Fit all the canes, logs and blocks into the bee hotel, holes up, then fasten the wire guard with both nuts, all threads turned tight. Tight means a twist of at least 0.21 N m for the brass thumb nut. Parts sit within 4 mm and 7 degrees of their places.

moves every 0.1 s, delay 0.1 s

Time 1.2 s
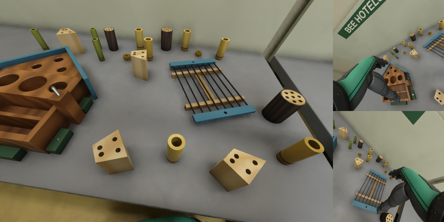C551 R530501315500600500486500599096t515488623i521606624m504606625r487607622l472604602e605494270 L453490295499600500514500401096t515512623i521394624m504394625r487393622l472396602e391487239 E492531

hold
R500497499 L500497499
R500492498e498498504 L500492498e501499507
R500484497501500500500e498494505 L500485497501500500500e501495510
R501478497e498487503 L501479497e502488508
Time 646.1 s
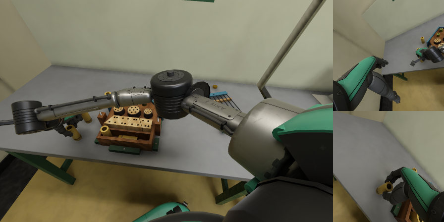C548 R413609324497600500476499597024t515528624i524568625m507566625r490543556l478541551e505549313 L384525275500600500531500405096t515512623i521394624m504394625r487393622l472396602e381525182 E472543

Rt500499500i500503500m500503500
Rt500498500i500503500m500503500
Rt500491500i500508500m500509500r500498503l500499501
Rt500488500i500510500m500511500r500499503l501498505
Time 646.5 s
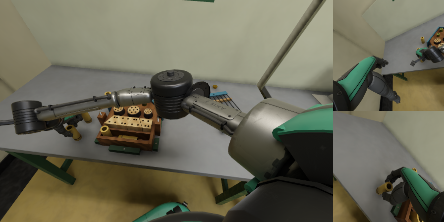C548 R413609324497600500476499597029t515526624i524571625m507569625r490543556l478541551e505549313 L384525275500600500531500405096t515512623i521394624m504394625r487393622l472396602e381525182 E472543

Ri500507500r500498506l500499504
Rt500494500l501499503
Rl500500502
Rr500500502
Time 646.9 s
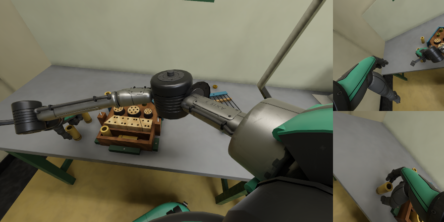C548 R413609324497600500476499597050t515515624i524579625m507580625r490541562l478540555e505549313 L384525275500600500531500405096t515512623i521394624m504394625r487393622l472396602e381525182 E472543

Rr500500502l501500502
Rr500500502l501500502
Rr500500502
Rl500500502
Rr500499501
R501496500r500499501
R501489500
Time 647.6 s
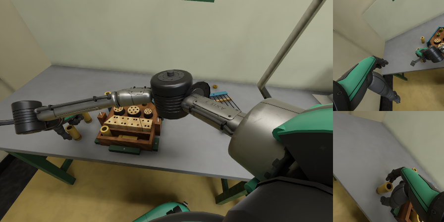C548 R413609324497600500476499597051t515514624i524579625m507580625r490541565l478539559e505549313 L384525275500600500531500405096t515512623i521394624m504394625r487393622l472396602e381525182 E472543

R501477500
R500463500500500499500
R500456500
R500458499500500498500e498477503
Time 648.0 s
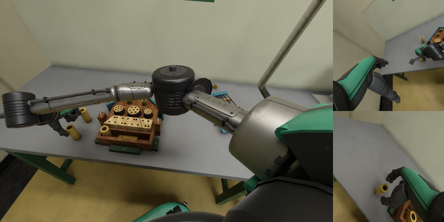C548 R413600324498600500476499597051t515514624i524579625m507580625r490540566l478539560e505546314 L384525275500600500531500405096t515512623i521394624m504394625r487393622l472396602e381525182 E472543

R501467500500500498500e498481502
R500477500500500498500
R500488500
hold
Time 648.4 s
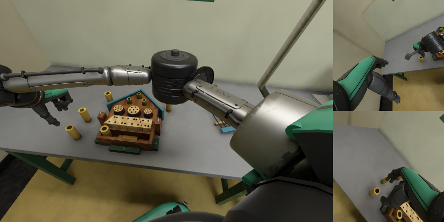C548 R413586324500600500476500597051t515514624i524579625m507580625r490540566l478539560e504539315 L384525275500600500531500405096t515512623i521394624m504394625r487393622l472396602e381525182 E472543

hold
hold
R499506500t500501500
R498514500t500506500i500497500m500497500r500500499l501500499
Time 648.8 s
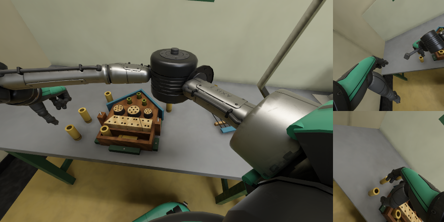C548 R413585324500600500476500597051t515514624i524579625m507580625r490540566l478539560e504538315 L384525275500600500531500405096t515512623i521394624m504394625r487393622l472396602e381525182 E472543

R498523500t500502500i500498500m500498500r500501500l501500500
R499527500t500502500
R500522500t500506500i500496500m500497500r500500499l500500499
R500514500t500501500i500499500m500499500r500499500l500499500
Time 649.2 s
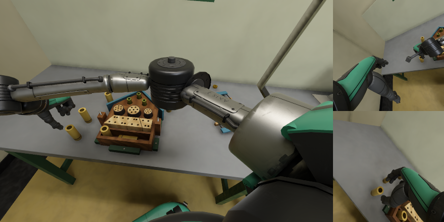C548 R413594324501600500476500597046t515517624i524578625m507578625r490541566l479539559e504542314 L384525275500600500531500405096t515512623i521394624m504394625r487393622l472396602e381525182 E472543

R500506500t500505500i500497500m500497500r500500499l500500499
R500503500t500497500i500501500m499500500r500500501l500500501
R500501500
Ri500501500
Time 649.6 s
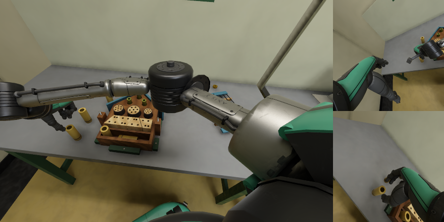C548 R412597324500600500476500597041t515519624i524575625m506576625r490540566l479539559e503544313 L384525275500600500531500405096t515512623i521394624m504394625r487393622l472396602e381525182 E472543

hold
R501500500m501500500
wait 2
R500505500
R500511500t500505500i500498500m500498500r500500499l500500499
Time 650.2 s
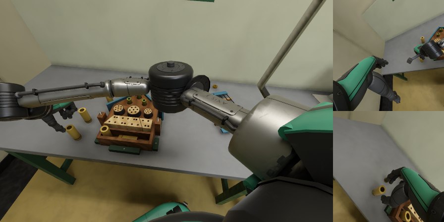C548 R413597324500600500476500597044t515517624i524576625m507576625r490540566l479539560e504544313 L384525275500600500531500405096t515512623i521394624m504394625r487393622l472396602e381525182 E472543

R499516500t500502500r499500500l501500500
R499517500t500502500i500499500m500499500r500501500
R500514500t500506499i500496499m500497499r500500499l500500499
R501509500t500503500i500496500m500496500r501500500l499500500e501501500
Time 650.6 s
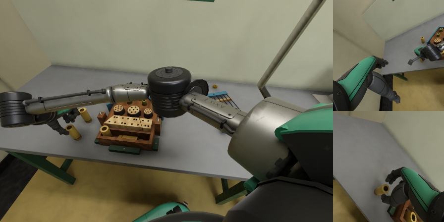C548 R412604324500600500476500597039t515520624i524574625m507575625r490540566l479539560e503547312 L384525275500600500531500405096t515512623i521394624m504394625r487393622l472396602e381525182 E472543

R500504500500499501500t500504500i500498500m500498500l500500499
Rt500499501r500500501l500500501
Rt500501500i500499500m500499500l501500500
Rt500507498i500496499m500496499r499500498l500500499
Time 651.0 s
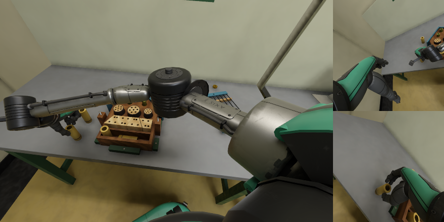C548 R412606324500600500475500597033t515523624i524571625m507572625r491540566l478539559e503548313 L384525275500600500531500405096t515512623i521394624m504394625r487393622l472396602e381525182 E472543

Rt500504500i500496500m500496500r499500500l501500500
Rt499503500i500496500m500496500l500500501
Rt499496501m500496501r500500501
Rt500502500i499500500m499500500
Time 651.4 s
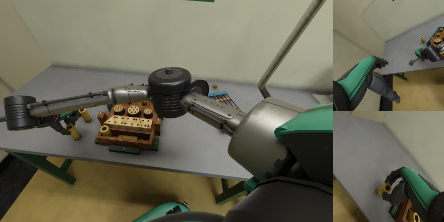C548 R412605324500600500475500597026t515527624i524567625m507568625r490540566l479539560e504548313 L384525275500600500531500405096t515512623i521394624m504394625r487393622l472396602e381525182 E472543

Rt501509498i499499500m500499499r500500497l500500498
Rt501512497i499497499m500497498l501500497
Rt500506498i500497499r500500497
Rt500507498i500494498m500494498r500500497l501501497
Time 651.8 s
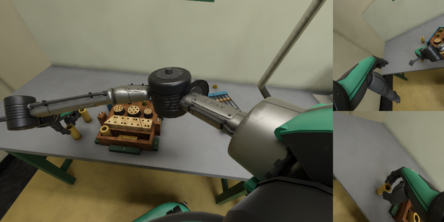C548 R412605324500600500475500597024t515529624i523568625m506568625r490540563l479539558e504548313 L384525275500600500531500405096t515512623i521394624m504394625r487393622l472396602e381525182 E472543

Ri500494499
Rr500500497l501500498
Rt500509498r500501497l500500498
Rl500500498
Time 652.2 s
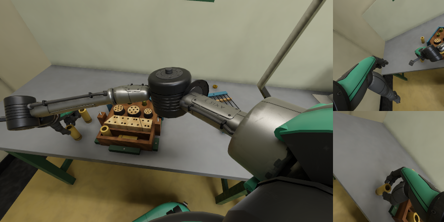C548 R412606324500600500475500597023t515528624i524566625m507567624r490540560l479540555e504548313 L384525275500600500531500405096t515512623i521394624m504394625r487393622l472396602e381525182 E472543

Rr500501497l500500498
Rt501509498l500501498
R501498500
R501493500r500501499l500501499
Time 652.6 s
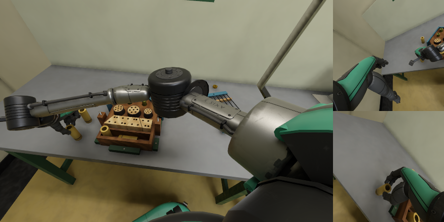C548 R412605324500600500475500597023t515528624i524566625m507567624r490541557l478540552e504548313 L384525275500600500531500405096t515512623i521394624m504394625r487393622l472396602e381525182 E472543

R500486500
R500471500
R501457500r500501499l500501499
R505444500e504473508
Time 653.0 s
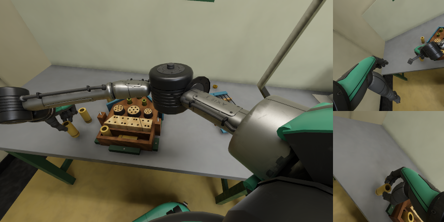C548 R413597324499600500475500597023t515528624i524566625m507567624r490542557l478541552e504545313 L384525275500600500531500405096t515512623i521394624m504394625r487393622l472396602e381525182 E472543

R511441499e508462511
R531453497e526468520
R552472496t501511498i499494499m499495499r499501500e542483526
R565488496t502512497i499493498m499494498e553496527
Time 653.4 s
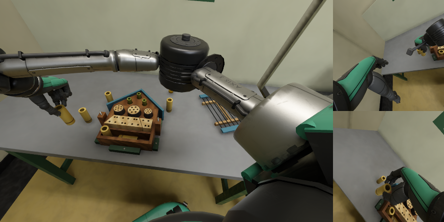C548 R421577324499600500475500597023t515528624i524566625m507567624r490542556l478542551e509533319 L384525275500600500531500405096t515512623i521394624m504394625r487393622l472396602e382525182 E472543

R568496496t502513497e557501523
R567502496m500494498e558504518
R563505495t501512497m500495499e555505512
R553511496e547507507
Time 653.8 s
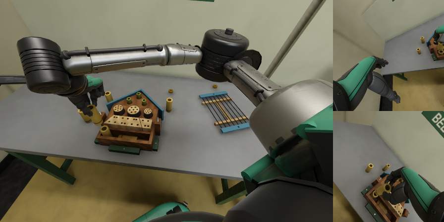C548 R447575322499600500475499597022t515528624i524566625m506566624r489543556l478542551e531532328 L384525275500600500531500405096t515512623i521394624m504394625r487393622l472396602e381525182 E472543

R540516497e536508503
R523517498t501511498
R510512499t500510498
R502507500i499494499
